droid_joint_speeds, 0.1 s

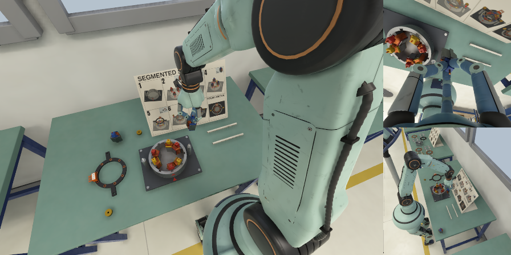R joints -7 15 113 1 52 108, 411 59 187, -8 1 -100, -19 -98 0, 8, tips 0 -8 145, 13 6 145, -12 6 145. Torso joints 317. Base. Camera 36 187 698, 53 -18 -83, -32 -95 0

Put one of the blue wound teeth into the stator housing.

[-0.69, 0.14, -0.21, -0.06, 0.17, -0.34, 1.00, 0.000, 0.000, 0.000, 0.000, 0.000, 0.000, 0.000, 0.000, 0.000, 0.000, 0.000, 0.000, 0.00]
